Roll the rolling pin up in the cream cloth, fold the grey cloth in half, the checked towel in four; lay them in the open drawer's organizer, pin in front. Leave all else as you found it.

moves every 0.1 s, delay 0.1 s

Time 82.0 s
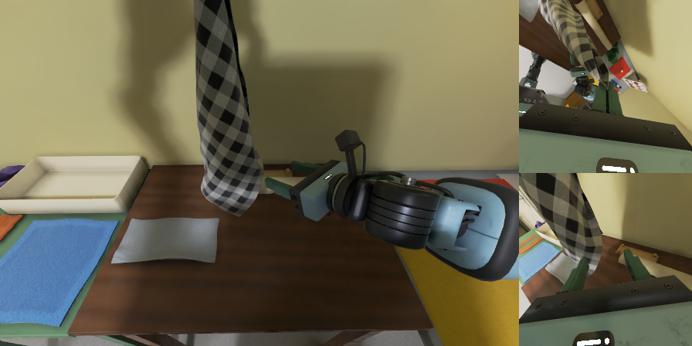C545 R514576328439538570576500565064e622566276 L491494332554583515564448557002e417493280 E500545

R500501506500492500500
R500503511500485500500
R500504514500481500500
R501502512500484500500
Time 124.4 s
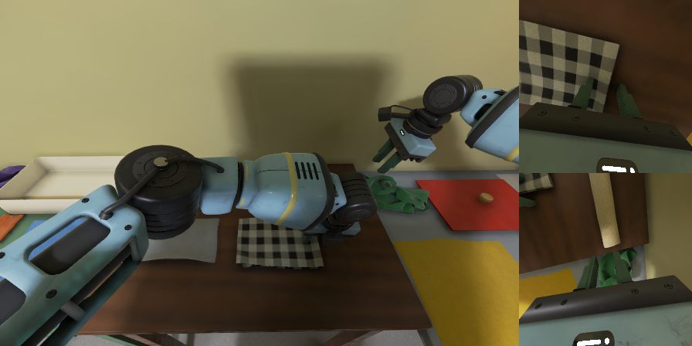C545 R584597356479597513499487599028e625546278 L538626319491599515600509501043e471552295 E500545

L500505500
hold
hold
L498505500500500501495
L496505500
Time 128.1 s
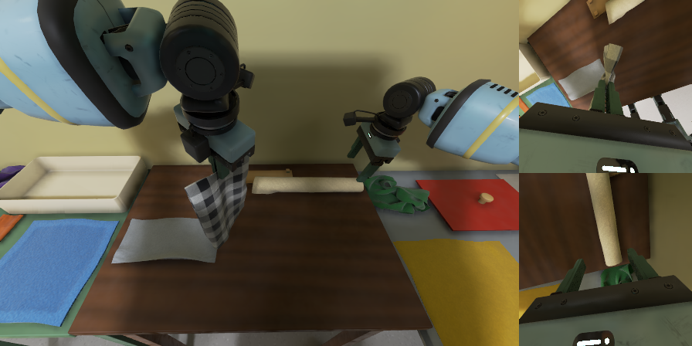C545 R568601358487598511499489599076e616546285 L482565319493597523573521435004e413520293 E500545

R471507504499501496500 L449488502504525502500
R471507503499500496500 L449488502504525502500
R472506503499500496500 L450487502504525502500
R472506504499501496500 L450487502504525502500
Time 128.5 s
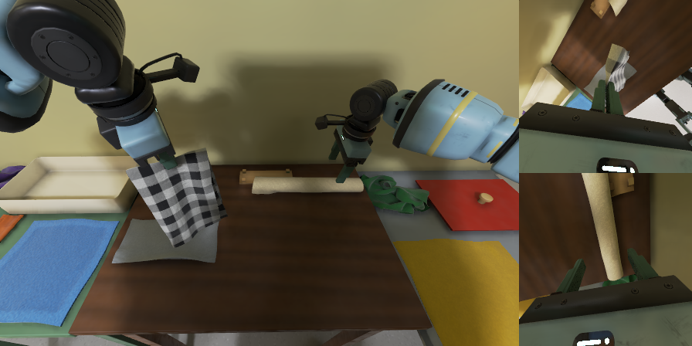C545 R556604360493599510499490600076e606546291 L460560320501595530544527415004e390523282 E500545

R472506504500501497500 L451488502504525502500e461510461
R475506503500500497500 L455489502503523502500e467509463
R479505502499500497500 L462490501503520502500
R484503502499501498500 L473493501503515501500
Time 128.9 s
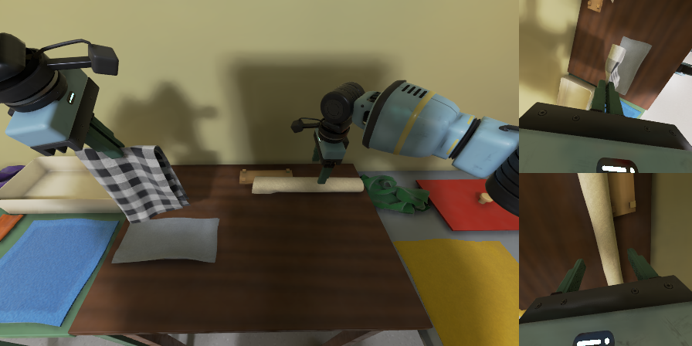C545 R545606361498600509499491600076e596547296 L439555321510594534512532406004e373527265 E500545

R489503502 L482496501501510501500
R495502501500500499500 L491498501
L498499500
hold
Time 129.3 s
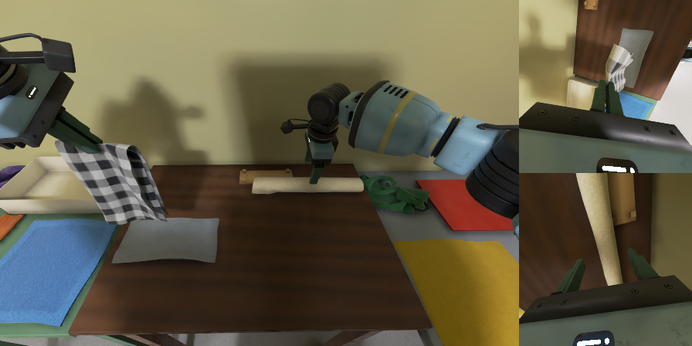C545 R541607361500600508500492600076e590547298 L433553321513593534501534406004e369530259 E500545

hold
L500500500501501500500
hold
L500500500500500500500
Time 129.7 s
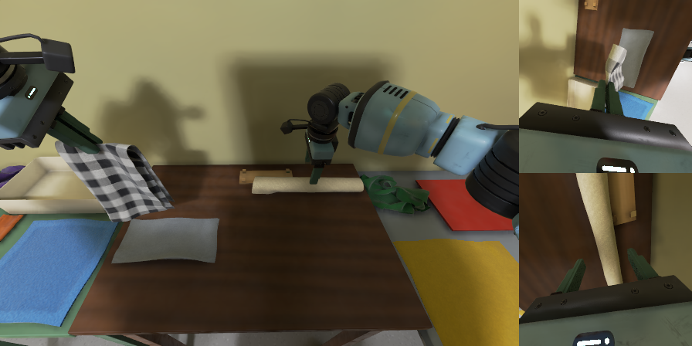C545 R541607361500600508500492600076e590547298 L433553321513593534500535406004e368530259 E500545

hold
hold
hold
hold
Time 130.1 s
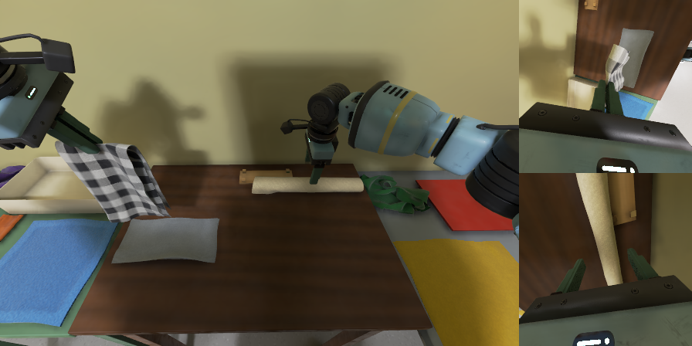C545 R541607361500600508500492600076e590547298 L433553321513593534500534406004e368530259 E500545

hold
hold
hold
hold
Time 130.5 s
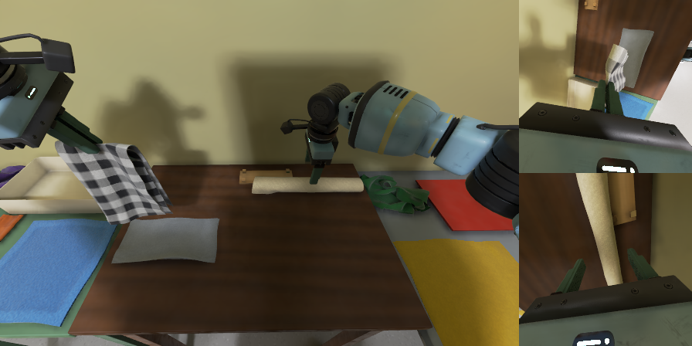C545 R541607361500600508500492600076e590547298 L433553321513593534500534406004e368530259 E500545

hold
hold
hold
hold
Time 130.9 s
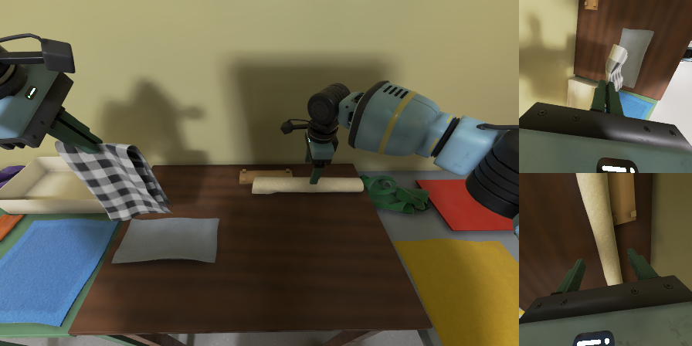C545 R541607361500600508500492600076e590547298 L433553321513593534500534406004e368530259 E500545

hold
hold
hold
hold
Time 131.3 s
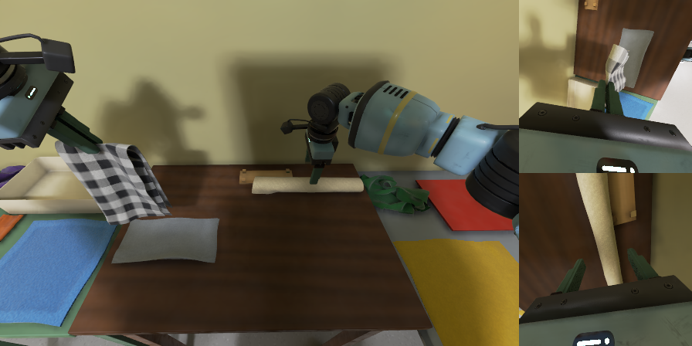C545 R541607361500600508500492600076e590547298 L433553321513593534500534406004e368530259 E500545

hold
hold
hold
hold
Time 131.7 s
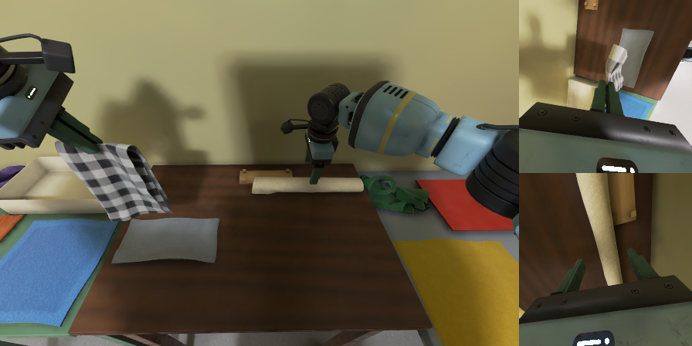C545 R541607361500600508500492600076e590547298 L433553321513593534500534406004e368530259 E500545

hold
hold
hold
R500507502
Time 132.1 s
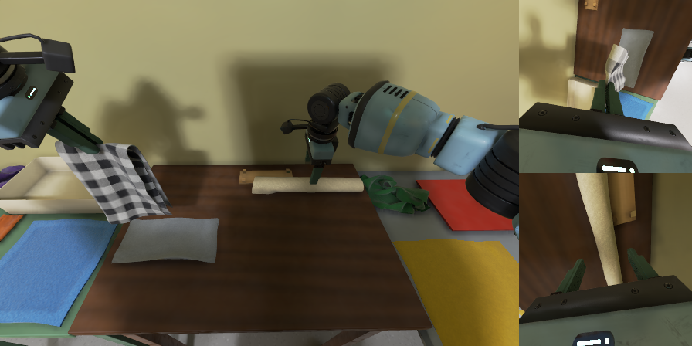C545 R541607361500600508500492600076e590547298 L433553321513593534500534406004e368530259 E500545

R500516503498500500500e494505501
R500525503e490510503
R499530504498501500500e489514502
R500530503
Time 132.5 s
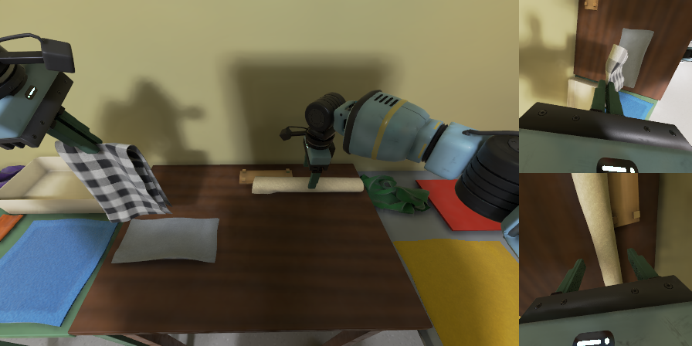C545 R541617363500600506500494600076e586551299 L433553321513593534500535406004e368530259 E500545

R500527501499500500500
R500518502
R500513500
R500506500
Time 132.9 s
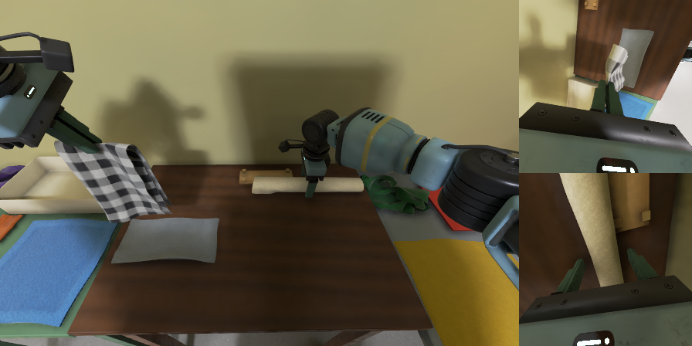C545 R541625363500600504500496600076e584555299 L433553321513593534500535406004e368530258 E500545

R500502500
hold
hold
R500500500500500500494
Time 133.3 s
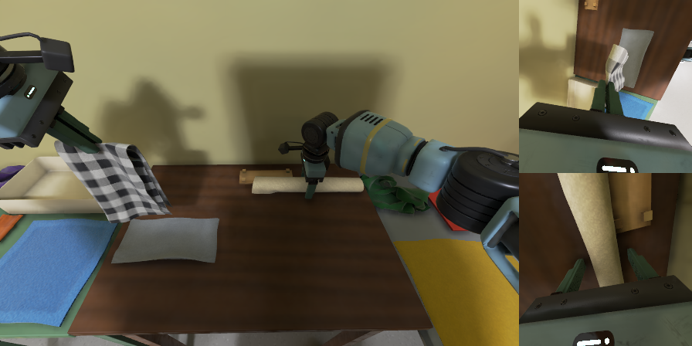C545 R541626363500600505500495600076e584556299 L433553321513593534500535406004e368530259 E500545

hold
R500500500500500500494
hold
R500500500500500500494
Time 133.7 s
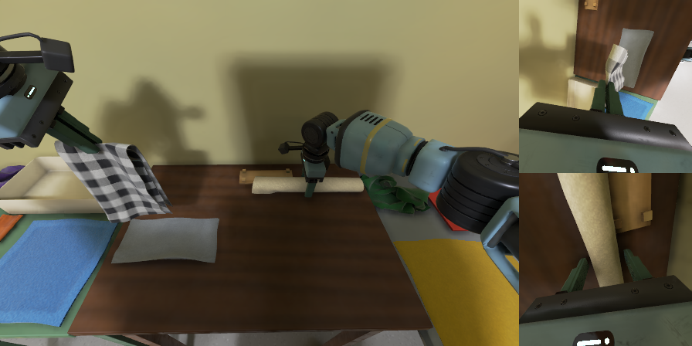C545 R541626363500600505500495600065e584556299 L433553321513593534500534406004e368530259 E500545

hold
R500500500500500500494
hold
R500500500500500500494
